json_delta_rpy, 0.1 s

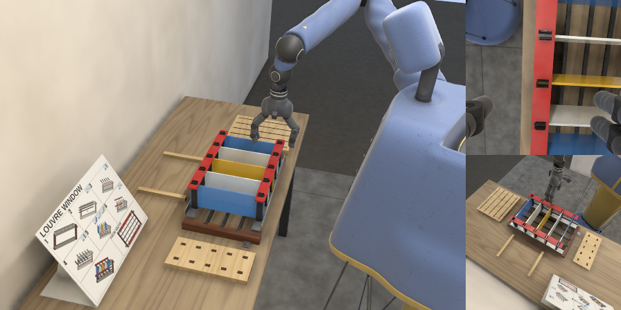R 563 -138 278, 1 1 -100, 92 39 2, 109, tips 0 -67 177, 15 65 178, -15 65 178. Base. Camera -242 1155 1213, 51 -66 -55, -78 -62 3

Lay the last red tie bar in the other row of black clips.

{"arm": {"position": {"x": 0.0, "y": -0.9, "z": 1.1}}}
